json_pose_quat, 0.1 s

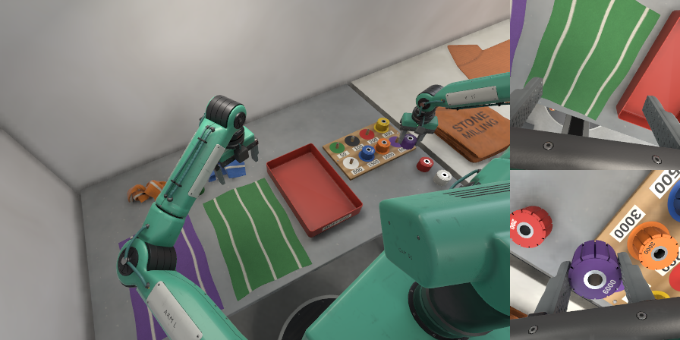R 369 -664 95, 0 1 -100, 82 57 0, 49. L 569 -15 317, 0 0 -100, 0 -100 0, 110. Base. Camera 132 204 957, 50 -32 -80, -63 -77 -9
{"right": {"position": [0.369, -0.664, 0.095], "rotation": [0.004, -0.461, -0.887, -0.004], "gripper": 0.049}, "left": {"position": [0.569, -0.015, 0.317], "rotation": [0.001, -1.000, 0.000, 0.001], "gripper": 0.110}, "base": [0.000, 0.000, 0.000]}

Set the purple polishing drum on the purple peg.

{"right": {"position": [0.403, -0.692, 0.094], "rotation": [0.001, -0.461, -0.887, -0.002], "gripper": 0.033}}
